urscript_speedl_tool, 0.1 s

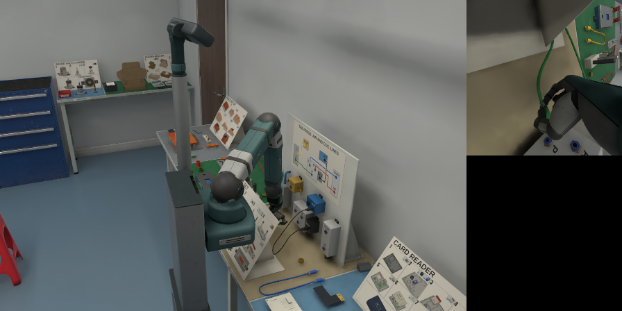R 239 1162 1608, 58 80 -15, -44 47 77, 2, tips 18 34 106, 20 58 108, 6 45 62. Base. Camera 2063, 0 44 90, 100 0 0

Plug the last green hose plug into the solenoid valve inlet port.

speedl(in_tool([-0.024, -0.043, 0.044, 0.10, 0.15, 0.07]), a=5)
rq_move(255)
set_thumb([-0.005, -0.014, 0.009])
set_index([-0.003, 0.015, 0.014])
set_middle([0.000, 0.000, 0.000])
set_base([0.000, 0.000, 0.00])
